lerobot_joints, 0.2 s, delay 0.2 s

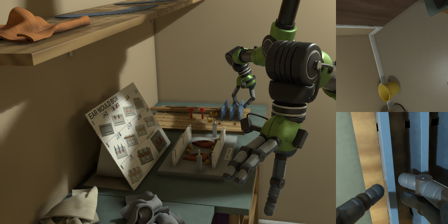R joints 88 13 68 -23 -99 -54, 73 -656 71, 16 -10 -98, 81 -55 19, 17, tips 0 -18 145, 12 16 147, -12 17 146. L joints 25 29 82 0 -105 0, 683 496 325, 66 30 -69, -63 -29 -72, 126, tips 0 75 145, 12 -74 147, -12 -74 147. Torso joints 809. Base. Camera 1018 1059 690, -30 -90 -31, -94 33 -5
{"right_j1.pos": 88.2, "right_j2.pos": 12.7, "right_j3.pos": 68.5, "right_j4.pos": -23.4, "right_j5.pos": -98.7, "right_j6.pos": -54.1, "right_grip.pos": 13, "right_thumb_x.pos": 0.0, "right_thumb_y.pos": -17.7, "right_thumb_z.pos": 145.1, "right_index_x.pos": 11.5, "right_index_y.pos": 15.9, "right_index_z.pos": 146.6, "right_middle_x.pos": -11.5, "right_middle_y.pos": 16.6, "right_middle_z.pos": 146.2, "left_j1.pos": 24.6, "left_j2.pos": 29.2, "left_j3.pos": 82.0, "left_j4.pos": 0.0, "left_j5.pos": -104.9, "left_j6.pos": 0.2, "left_grip.pos": 100, "left_thumb_x.pos": 0.0, "left_thumb_y.pos": 75.2, "left_thumb_z.pos": 145.4, "left_index_x.pos": 11.5, "left_index_y.pos": -74.1, "left_index_z.pos": 146.5, "left_middle_x.pos": -11.5, "left_middle_y.pos": -74.1, "left_middle_z.pos": 146.5, "t1.pos": 809.4, "forward.pos": 0.0, "left.pos": 0.0, "turn_left.pos": 0.0}

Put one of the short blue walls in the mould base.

{"right_j1.pos": 88.2, "right_j2.pos": 13.3, "right_j3.pos": 65.8, "right_j4.pos": -23.3, "right_j5.pos": -96.7, "right_j6.pos": -53.3, "right_grip.pos": 14, "right_thumb_x.pos": 0.0, "right_thumb_y.pos": -18.2, "right_thumb_z.pos": 145.1, "right_index_x.pos": 11.5, "right_index_y.pos": 16.2, "right_index_z.pos": 146.8, "right_middle_x.pos": -11.5, "right_middle_y.pos": 16.0, "right_middle_z.pos": 146.4, "left_j1.pos": 24.6, "left_j2.pos": 29.2, "left_j3.pos": 82.0, "left_j4.pos": 0.0, "left_j5.pos": -104.9, "left_j6.pos": 0.2, "left_grip.pos": 100, "left_thumb_x.pos": 0.0, "left_thumb_y.pos": 75.2, "left_thumb_z.pos": 145.4, "left_index_x.pos": 11.5, "left_index_y.pos": -74.1, "left_index_z.pos": 146.5, "left_middle_x.pos": -11.5, "left_middle_y.pos": -74.1, "left_middle_z.pos": 146.5, "t1.pos": 809.4, "forward.pos": 0.0, "left.pos": 0.0, "turn_left.pos": 0.0}
